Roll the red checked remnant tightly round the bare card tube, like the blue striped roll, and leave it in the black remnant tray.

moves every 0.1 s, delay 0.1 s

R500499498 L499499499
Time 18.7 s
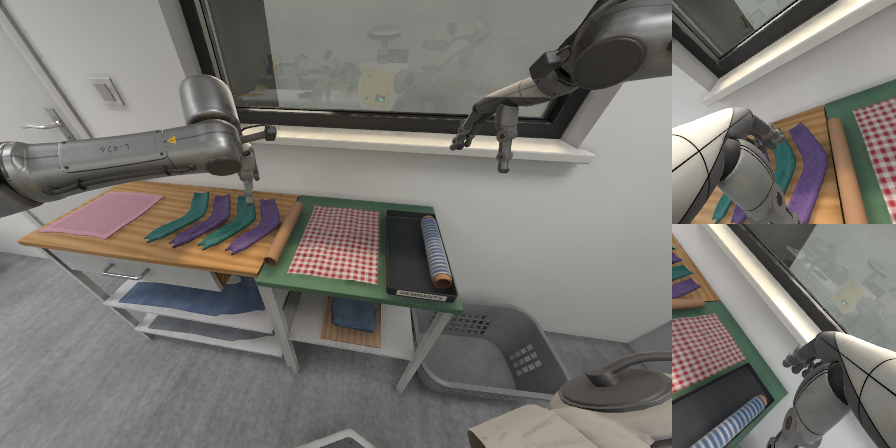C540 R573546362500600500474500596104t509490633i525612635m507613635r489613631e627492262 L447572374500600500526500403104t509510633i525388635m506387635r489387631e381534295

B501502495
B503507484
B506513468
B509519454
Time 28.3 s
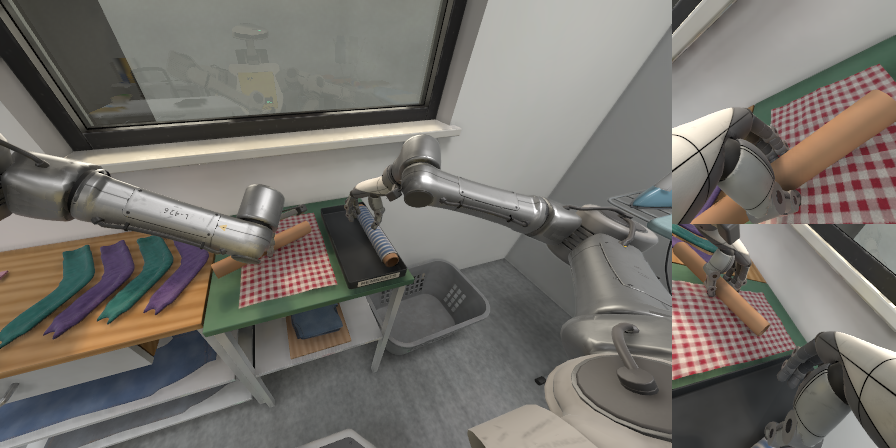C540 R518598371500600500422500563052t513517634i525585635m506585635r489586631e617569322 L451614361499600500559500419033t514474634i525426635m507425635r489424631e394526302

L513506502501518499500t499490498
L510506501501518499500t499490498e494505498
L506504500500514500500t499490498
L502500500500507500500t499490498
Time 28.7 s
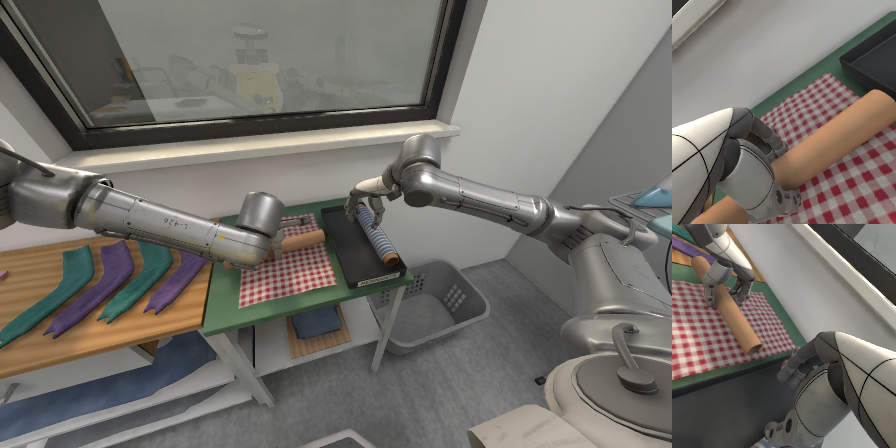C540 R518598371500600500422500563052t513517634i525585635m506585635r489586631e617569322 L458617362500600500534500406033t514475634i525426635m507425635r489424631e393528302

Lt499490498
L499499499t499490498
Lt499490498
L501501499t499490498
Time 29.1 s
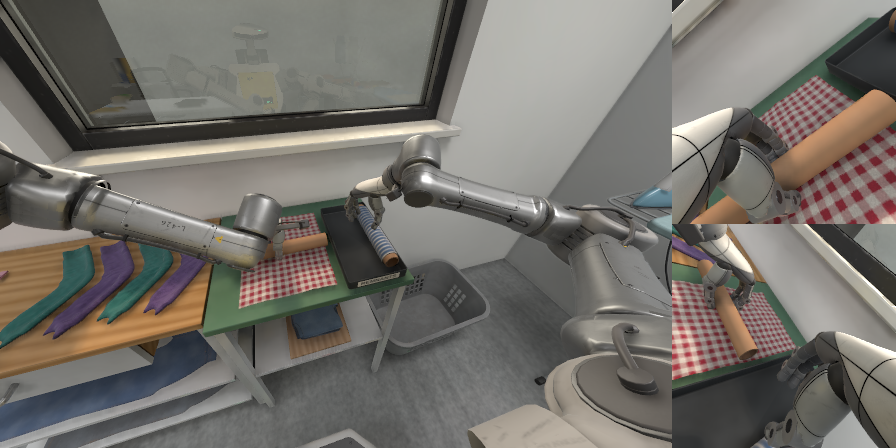C540 R518598372500600500422500563052t513517634i525585635m506585635r489586631e617569322 L459617362500600500528500404033t514475634i525426635m507425635r489424631e392528302

L504504500t499490498
L505507501t499490498
L505508501500501500500t499490498
L503508500t499490498
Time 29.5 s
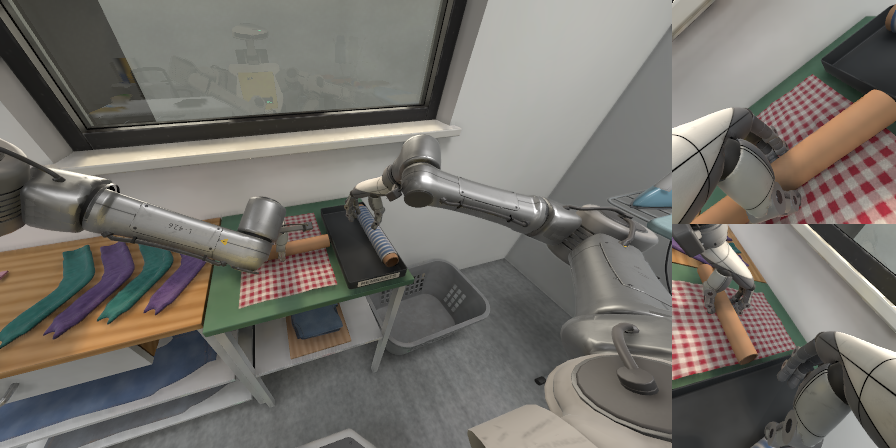C540 R518598372500600500422500563052t513517634i525585635m506585635r489586631e617569322 L460620363500600500527500404033t514475634i525426635m507425635r489424631e393530303

L501507499500501499500t499490498
L500504499t499495499i500503499m500501499r500501500
Lt500499500i500501500m500501500r500501500
Lt500501500i500499500m500499500r500499500
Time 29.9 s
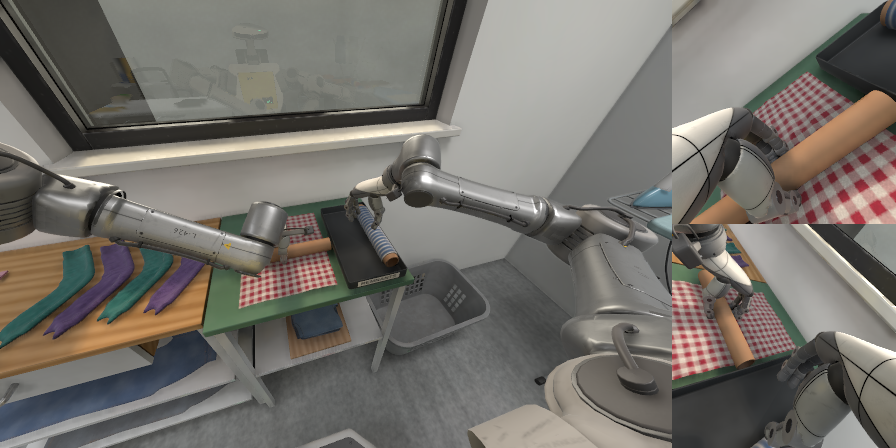C540 R518598371500600500422500563052t513517634i525585635m506585635r489586631e617569322 L461622363500600500526499403033t514475634i525426635m507425635r489424631e394533304

L500499498
Lt500501500i500499500m500498500r500498500
Li500499500r500498500
Lt499504500i500494500m500495500r500495500
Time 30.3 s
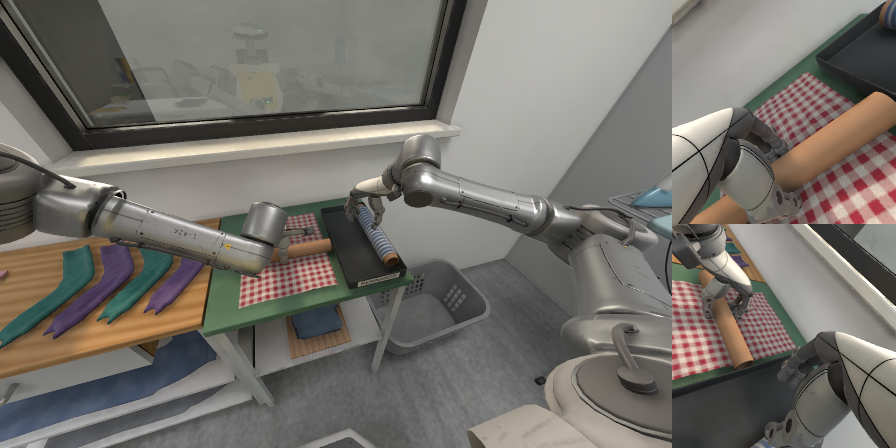C540 R518598371500600500422500563052t513517634i525585635m506585635r489586631e617569322 L461622363500600500526500403037t514477634i525424636m507423635r489423632e394533304

Lt499507500i500490500m500492500r500492500
Lt499508500i500491500m500491500r500492500
Lt499505500
Li500498500
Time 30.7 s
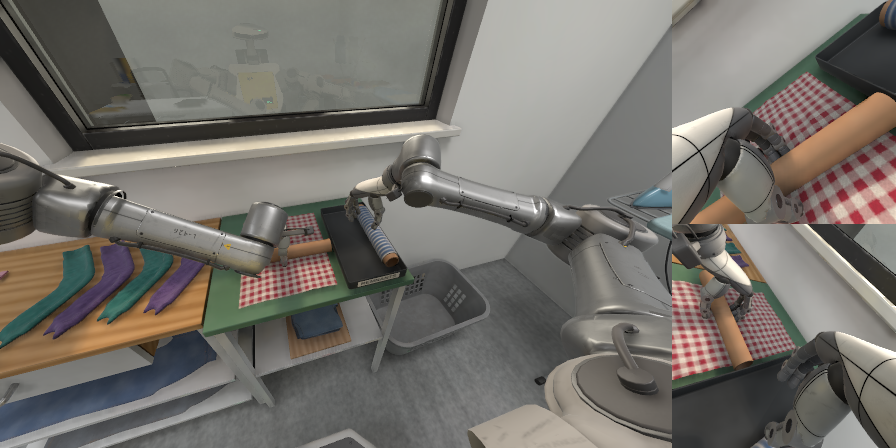C540 R518598372500600500422500563052t513517634i525585635m506585635r489586631e617569322 L461622363500600500526499403053t513484634i525415636m507415635r489414632e394533304

hold
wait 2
R494501493 L499490498
R488503486 L498481496
R483506480 L495474490501502500500e493480491
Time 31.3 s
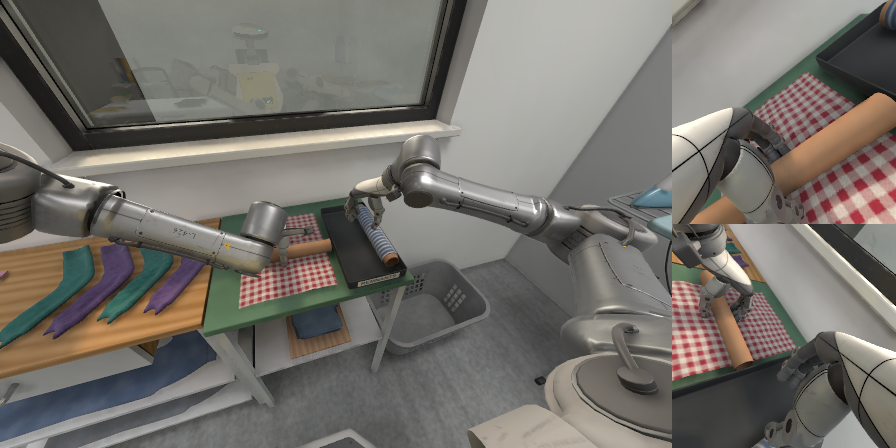C540 R518598371500600500422500563052t513517634i525585635m506585635r489586631e617570322 L461621363500600500526499403056t513485634i525414636m507413635r489413632e394532303

R479508476 L491473484500504500500
R477508475 L488477477500508500500
R477509476499500500500 L486483472500513500500
R477510477 L484490469500515500500
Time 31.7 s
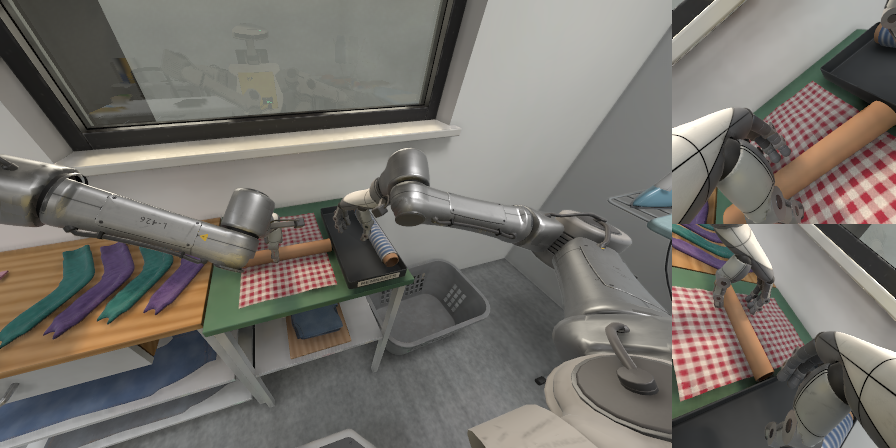C540 R509602362500600500422500563052t513517634i525585635m506585635r489586631e612575324 L458610357500600500520500402056t513485634i525414636m507413635r489413632e387524297

R478511477 L484495469500515500500t500498500i500501500m500502500r500501500
R478513478 L484501468499515500500t500495500i500502500m500501500e471500473
R478514479 L484506469499515500500t501491499i500505499m500502500e474504474
R480515482 L486510472500515500500t500500499i500501500m500501500e475508475
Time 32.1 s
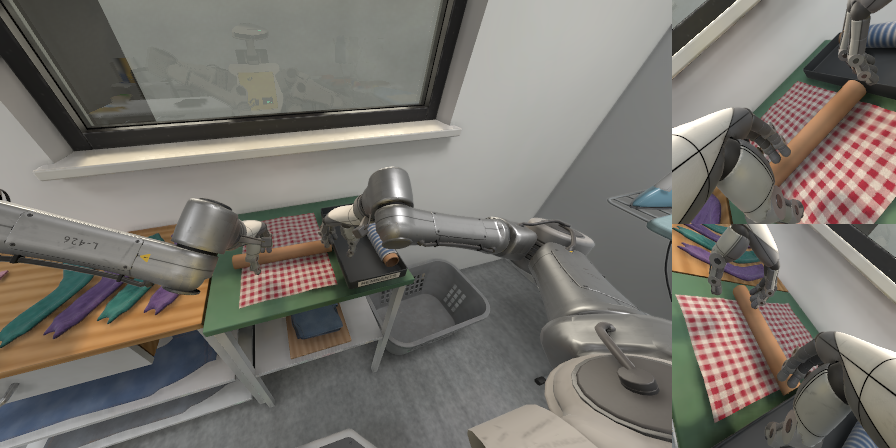C540 R500607352500600500422501563052t513517634i525585635m506585635r489586631e605582328 L451608343500600501497501400053t513484634i525414636m507414635r489414632e374522286

R482515485 L488513475500515500500t500503500i500499500e479510478
R485514489500500501500 L492514482499515500500
R490512493 L495514489499514499500
R496507496 L498509496500508499500
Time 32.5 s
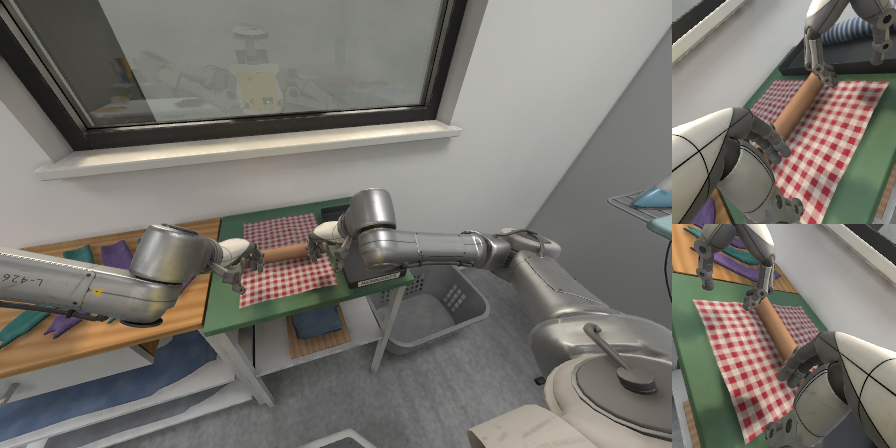C540 R492614346500600500422500563052t513517634i525585635m506585635r489586631e597589329 L447613333500600501474501403052t513483634i525415635m507415635r489414632e366526276

hold
R500499499
L500499499
R500500499 L500500499
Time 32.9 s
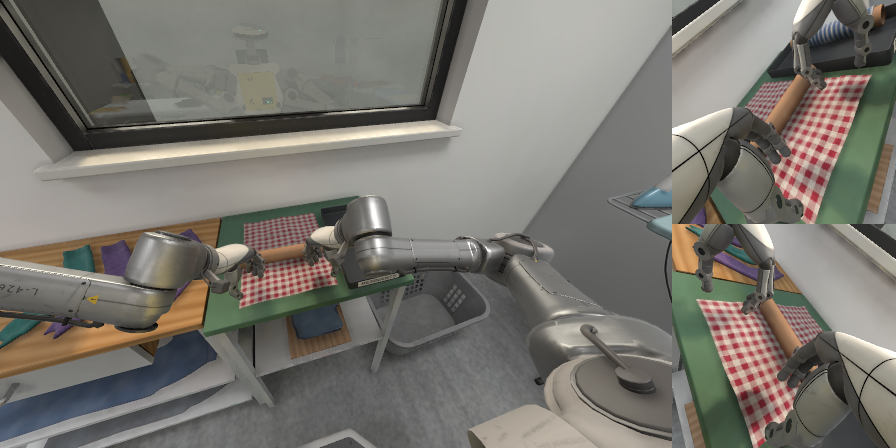C540 R491616345500600500422500563052t513517634i525585635m506585635r489586631e596591329 L446616332501600501467501405052t513484634i525415635m507415635r489414632e364528274

R501506499 L500506499
R501513500 L501512499499500501500
R501516500 L501515499
R501516499 L500515499
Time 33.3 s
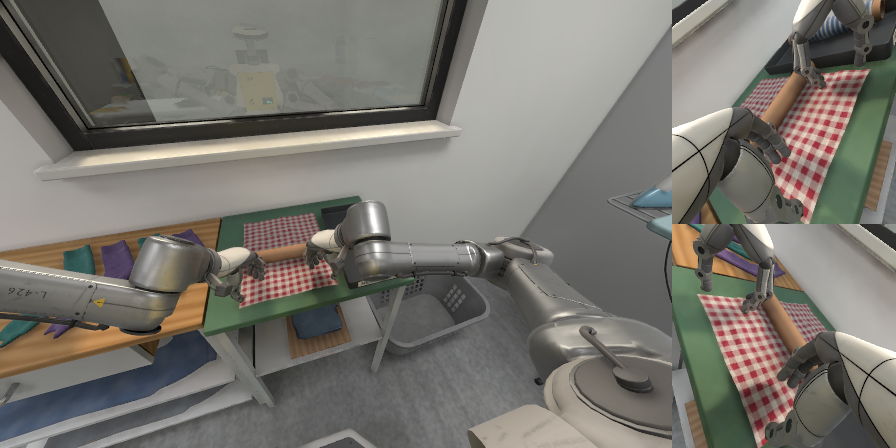C540 R491619345500600499422500563052t513517634i525585635m506585635r489586631e596593328 L446620332500600500467500405052t513484634i525415635m507415635r489414632e364530275

R501513499 L500512499
R500509499501500499500 L500508499
L500506499
R501506499t500499501
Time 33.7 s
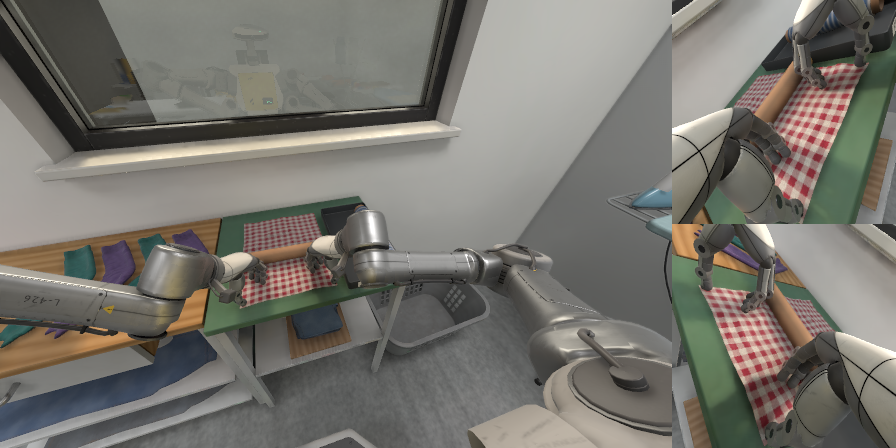C540 R491623346500600501422499563051t513517634i525585635m506585635r489586631e597596326 L446623333500600500468500405052t513484634i525415635m507415635r489414632e363535277

hold
Lm499499501
Rt500501500i500499500m500499500r500498500 L500505499t500498501i500501501m500501501r500502500
R500504500t501504500i500495500m500496500r500495500 L501503500t501495500i500505500m500504500r500505500
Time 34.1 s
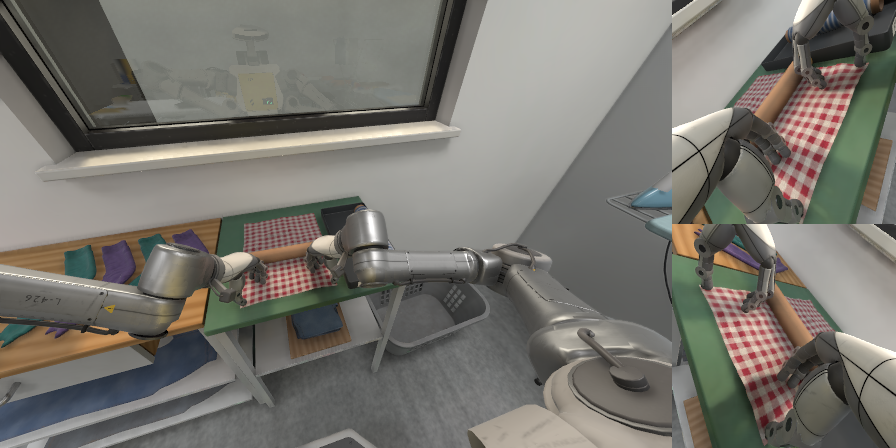C540 R491623346500600501422500563051t513518634i525585635m506585635r489586631e597596327 L446623333500600500467500405052t513484634i525416635m506416635r489414632e364535277

R499502501r500495500 L501502501r500505500
R498502501m500496500r500495500 L501502501t501495500i500505500m500505500r500505500
R498502500t501504500i500495500m500496500r500495500 L501501501t501496500i500504500m500504500r500505500
R499502500t501504500i500495500m500496500r500495500 L501501501t501496500i500504500m500504500r500506500
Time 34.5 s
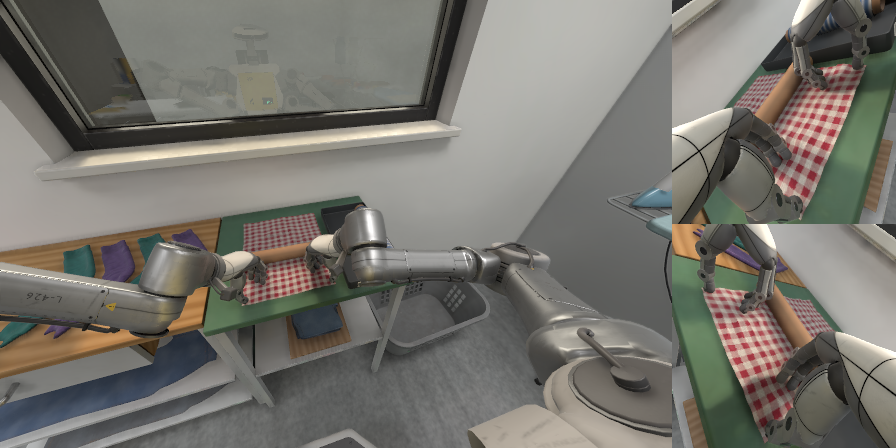C540 R490623346500600501422500563045t513520634i525581635m506581635r489580631e596596327 L446623333500600500468500405044t514480634i525420635m507420635r489420632e364534277

R498502500t501504500m500496500r500495500 L501502501t501496500i500505500m500505500r500506500
R498502500t501504500i500495500m500496500r500495500 L501502501t501496500r500506500
R498502500t501504500i500495500m500496500r500495500 L501502501t501496500i500504500m500504500r500506500
R498502501t501505500i500495500m500496500r500495500 L501502501t501496500i500505500m500505500r500506500
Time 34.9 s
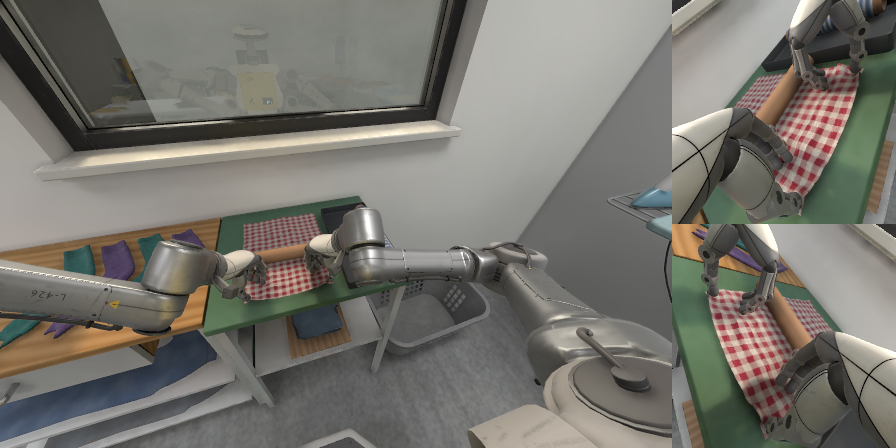C540 R489623347500600501422500563037t514523634i525576635m506576635r489573631e595596327 L447623334500600500468500405035t514476634i524424635m507425635r489428632e364534278

Rt501505500i500495500m500496500r500495500 L502502502t501496500r500506500
R499502500t501505500i500495500m500496500r500495500 Lt501496500i500505500m500505500r500506500
R498502501t501505500i500495500m500496500r500495500 L501502501t501495500i500504500m500505500r500506500
R498502501t501505500i500495500m500496500r500495500 L501502501t501495500i500504500m500505500r500506500e504498504
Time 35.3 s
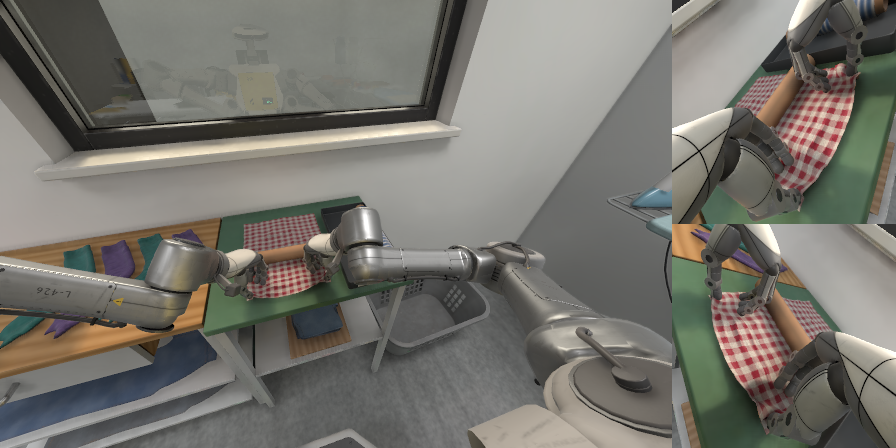C540 R489623347500600500422500563027t515527634i525571635m506571635r489567631e594596328 L447623335500600500468500405026t515472634i524429635m507431635r489435632e365534279

R498502500t501505500i500495500m500496500r500495500 L501502502t501495500i500505500m500505500r500506500e503496504
R498502500t501505500i500495500m500496501r500495500 L501502502t501495500m500505500r500506500e503499504
R498502500t501505500i500494500m500496501r500495500 L501502501t501495500i500505500m500505500r500506500e502502503
R498502500t501505500i500494500m500495500r500495500 L501502501t501495500i500505500m500505500r500506499e502503503
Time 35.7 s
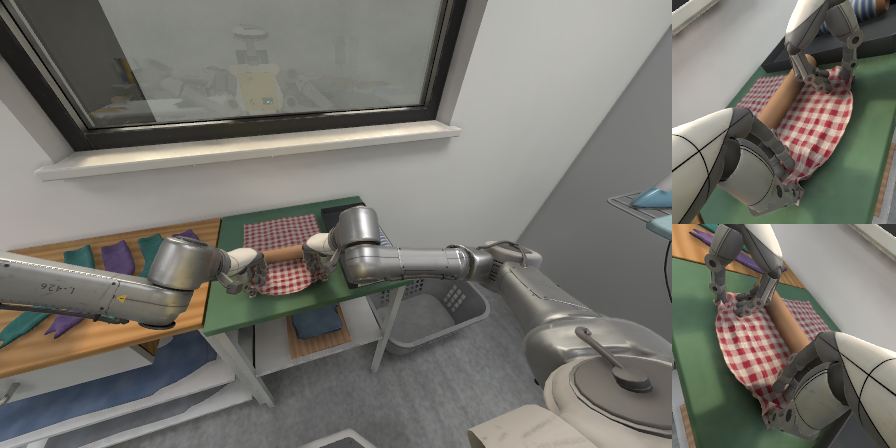C540 R488623348500600500422500563017t516532634i525565636m506565635r489561632e593596328 L448623336500600500467500405015t516467634i524435635m507437635r489443632e366533280

R498502500t501505500i500494500m500494500r500494500 L501502501t501495500i500505500m500505500r500505499e502502503
R498502501t501505500i500494500m500495500r500494500 L502502502t501495500i500505500m500505500e501502503
Rt501505500i500494500m500495500r500495500 Lt501495500i500505500m500505500r500501500e502502503
R499502500t501505500i500494499m500494500 L501501500t501495500i500505500m500505500
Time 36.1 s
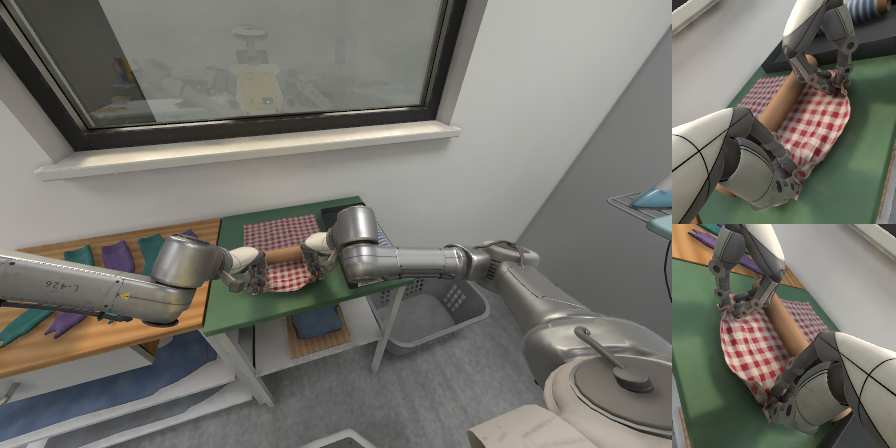C540 R487623348500600501422500563004t516538634i525558636m506559636r489553632e592596328 L449623337500600500467500405003t517462634i524441635m507443635r489449631e367533281

R500501499t501505500i500494499m500494500 L500500500t501495500i500505500m500505500
R501496499t501506500m500494500 L500496500t501495500i500505500m500504500
R501491500t501507500 L499491500t501494500i500505499
R500485501t501510497i498495498m500496498 L499485501t501493499
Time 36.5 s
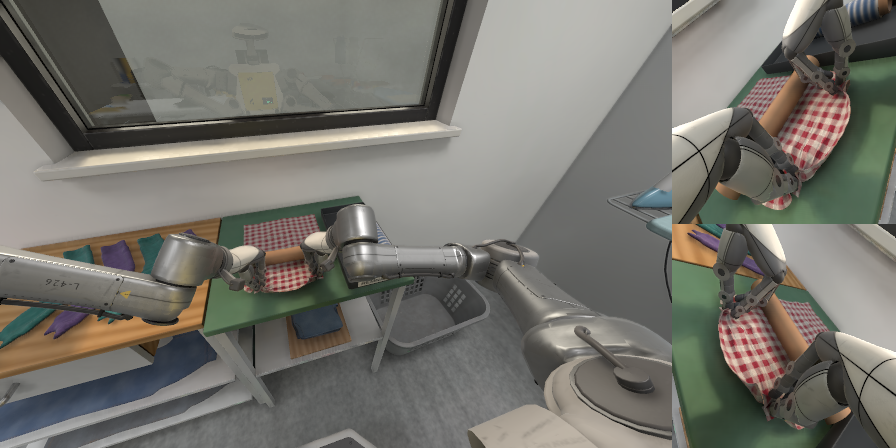C540 R487622348500600500422500563000t517540636i526554636m506554637r489552632e592596329 L449622337500600500467500405000t517458635i525445636m507448636r489449631e367532281

R499481502t503527489i496486494m499490494 L500482502t501492499
R499484502t505540480i493478489m499486492 L500484502t502482494i498509497m499506497
R499488501t506544476i492476487m499485491 L500488501t504468485i495517492m499510494
Rt506543476i491477488 L500493501t506458476i493523488m499514492
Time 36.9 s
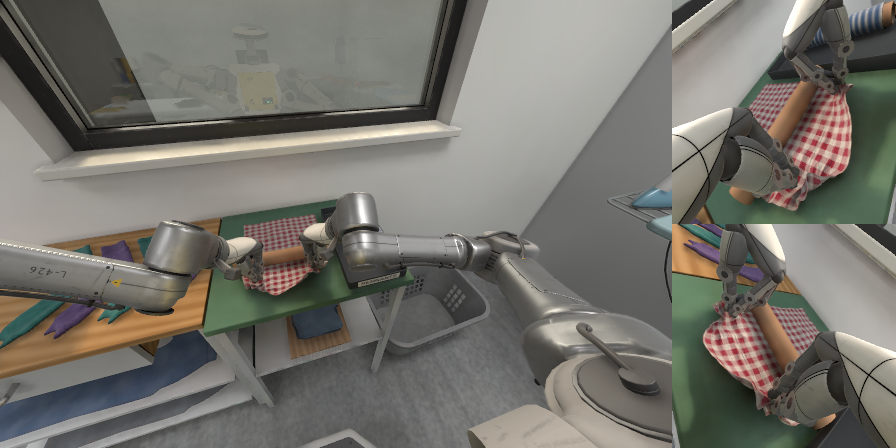C540 R486616349500600500422500563000t517543635i527554636m504552636r489551632e591592331 L448616338500600500468500405000t518454635i526447635m506448636r489449631e367527279

R500498500t506542477 Lt505461477
Rt506542477i492476488 Lt505463478m498512493
Rt506542477 Lt499505501i498500499m501489503r500496500
Rt506542477 Lm501487505
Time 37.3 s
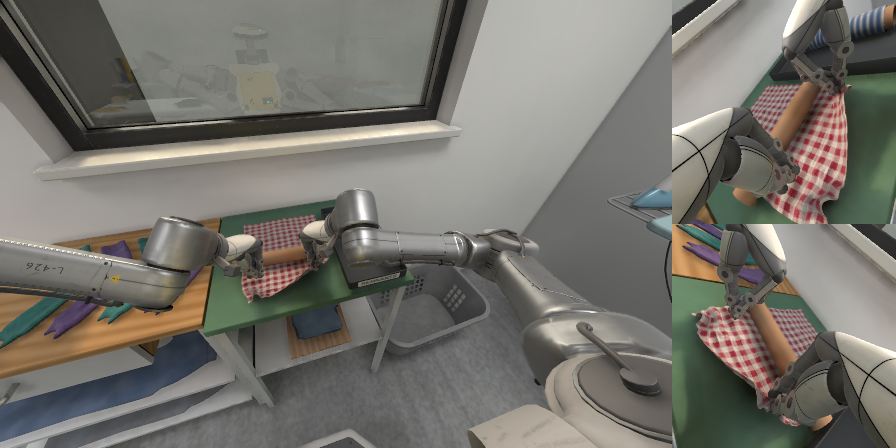C540 R486615350500600500422500563000t517543635i526554636m505552636r489551632e591591332 L448615339500600500468500405000t519449633i527445636m506458630r489448631e368526279

Rt506542477
Rt506542477 Lt502480491i496516494m500499501
Rt506542477 Lt503475488i495519492m500501499
Rt506542477 Lt503486494i496513495m500498501
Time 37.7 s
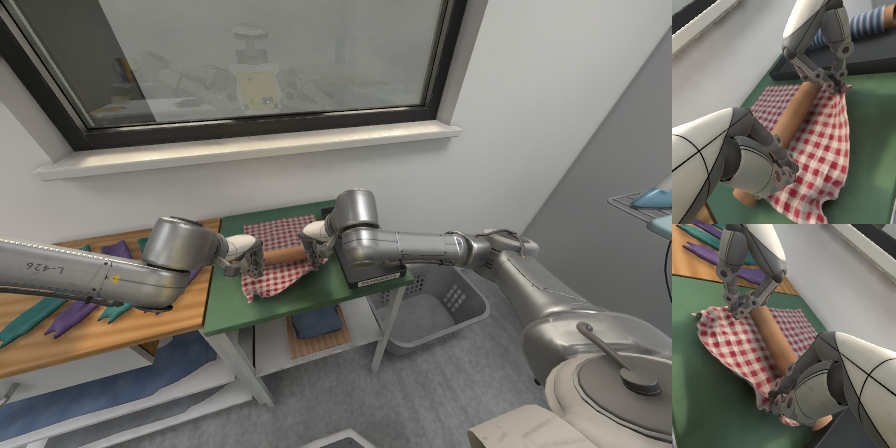C540 R486615350501600500422500563000t517543635i526554636m505552636r489551632e591591332 L448615339500600500468500405000t519449633i527442636m506452632r489445631e368526279

Rt506542477 Lt500498499i498507498m500495503
Rt506542477 Lt500502499i501506498m500494503
Rt506542477 Lt499505500i500504499m500494503
Rt506542477 Lt500503500
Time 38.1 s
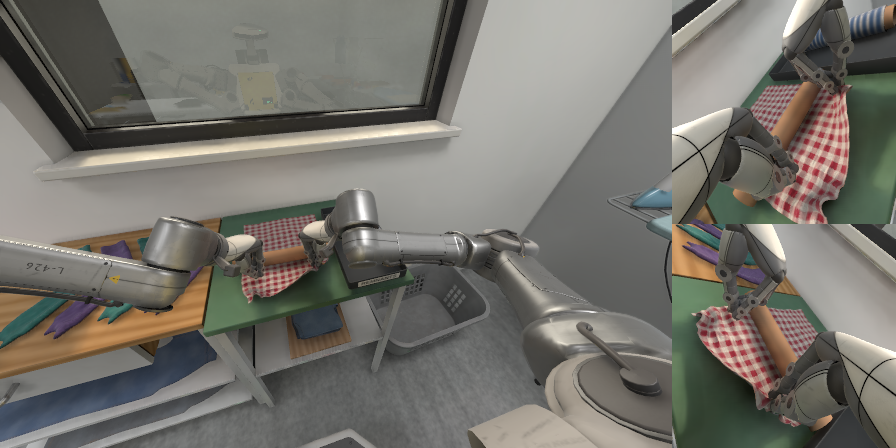C540 R486615350501600500422500563000t517543635i526554636m505552636r489551632e591591332 L448615339500600500468500405000t519450633i526442637m506451632r489445631e368526279

Rt506542477 Lt500501500i499503499
Rt506542477
Rt506542477 Lt500501500
Rt506542477
Rt506542477
Rt506542477 Lm500495503
Rt506542477
Rt506542477
Rt506542477 Lt500501500i500502499
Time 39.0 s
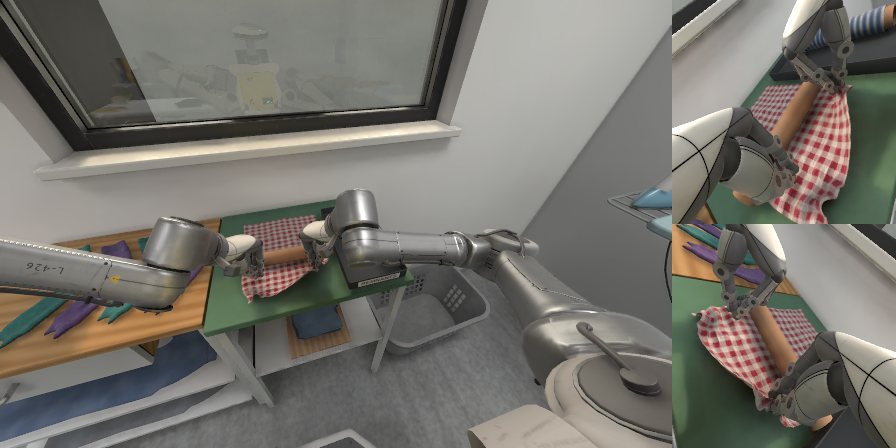C540 R486615350501600500422500563000t517543635i526554636m505552636r489551632e591591332 L448615339500600500468500405000t518452632i526442636m506449634r489445631e368526279

Rt506542477
Rt506542477
Rt506542477
Rt506542477
Rt506542477
Rt506542477 Lm500499500
Rt506542477
Rt506542477 Li499502500
Rt506542477
Rt506542477 Lm501500500
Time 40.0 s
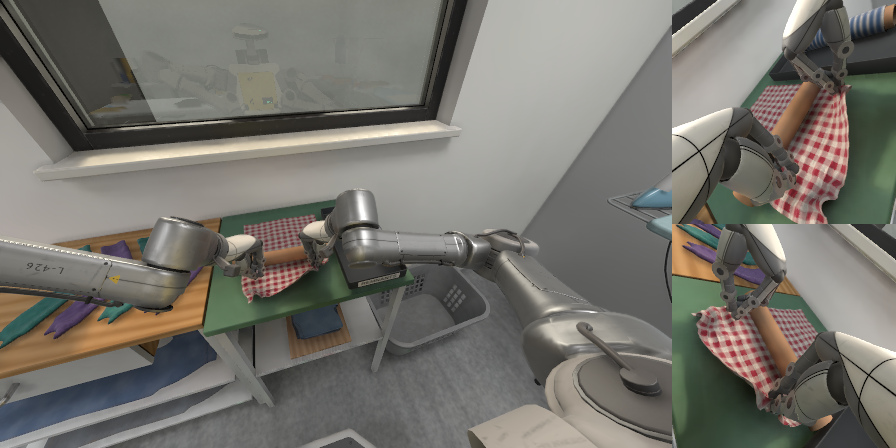C540 R486615350501600500422500563000t517543635i526554636m505552636r489551632e591591332 L448615339500600500468500405000t518453632i526443637m506446635r489445631e368526279

Rt506542477 L500499499500501500500m500501500
Rt506542477 L501500497t499506501i501496500m500494501r500494501
Rt506542477 L501500496500502500500t497520502i501482502m500480502r500487501
Rt506542477 L502501495500503500500t495530501i502470501m500475501r500476501
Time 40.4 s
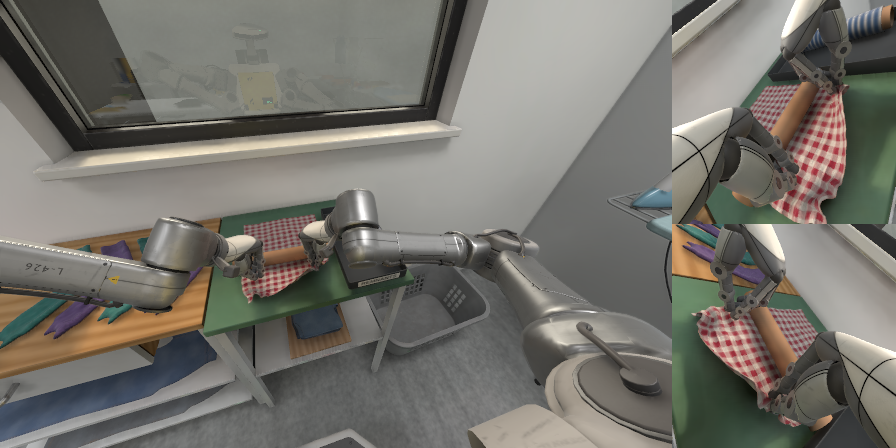C540 R486615350501600500422500563000t517543635i526554636m505552636r489551632e591591332 L448615338500600500466500406000t518456633i526441637m506443635r489441632e368526279

Rt506542477 L502502494500503500500t496525500i500477500m500476500r500482500
Rt506542477 L502503494500503500500i498487498m500486499
Rt506542477 L502504494500503500500r500491499
Rt506542477 L502505494500502500500t500501500i499499499
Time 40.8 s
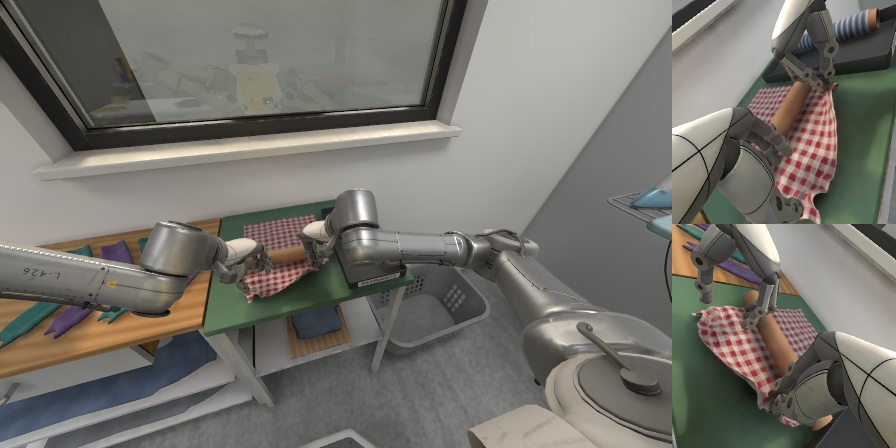C540 R486615350501600500422500563000t517543635i526554636m505552636r489551632e591591332 L449616336500600500462500407053t513484633i526414637m506416636r489421632e367527278

Rt506542477 L502505495500502500500
Rt506542477 L501504496500503500500
Rt506542477 L501505497500503500500t500499501i499501500
Rt506542477 L501506497500502500500
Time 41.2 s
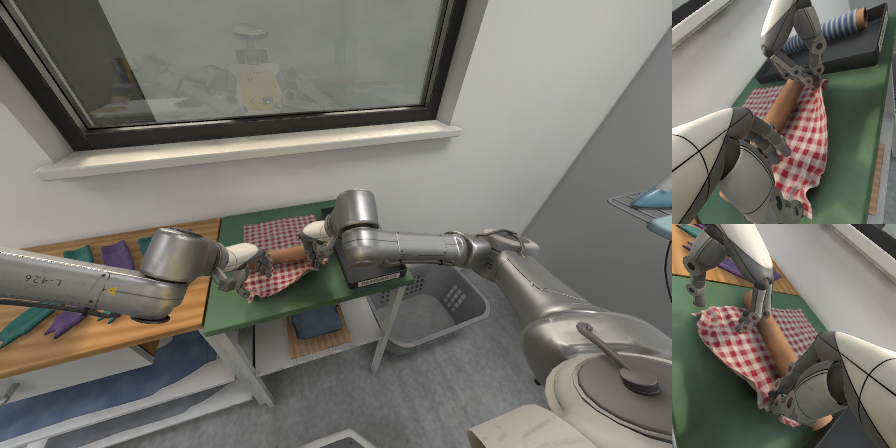C540 R486615350501600500422500563000t517543635i526554636m505552636r489551632e591591332 L450618335500600499458499409054t513485634i526414636m506415635r489414631e366529278

Rt506542477 L501506497i499501499
Rt506542477 L501505498501501500500t500499500
Rt506542477 L501505498
Rt506542477 L500506498500500500500
